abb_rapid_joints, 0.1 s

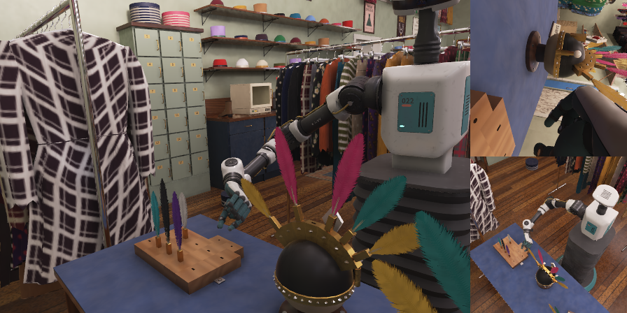R joints -18 60 89 -40 40 20, 448 -379 120, 83 3 -55, 2 100 10, 14, tips 15 26 125, 15 67 126, 6 43 74, -10 41 66, -22 39 59. Torso joints 332. Base. Camera 1055 232 506, -72 -67 -21, -67 74 -5
MoveAbsJ [-18.1,60.4,89.3,-40.0,40.1,20.0], vmax, fine, tool0;
g_MoveTo 13.8;
Set_thumb [15.3,26.5,124.8];
Set_index [14.8,67.5,125.8];
Set_middle [6.2,43.1,73.7];
Set_ring [-10.0,40.7,65.6];
Set_little [-21.7,39.1,59.2];
Set_torso [332.4];
Set_base [0.0,0.0,0.0];

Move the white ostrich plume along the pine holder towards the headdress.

MoveAbsJ [-18.1,60.8,80.7,-34.3,46.0,11.6], vmax, fine, tool0;
g_MoveTo 13.3;
Set_thumb [15.2,26.5,124.8];
Set_index [14.6,67.0,125.7];
Set_middle [6.1,43.2,74.0];
Set_ring [-10.1,40.7,64.9];
Set_little [-21.7,39.3,58.8];
Set_base [0.0,0.1,0.0];
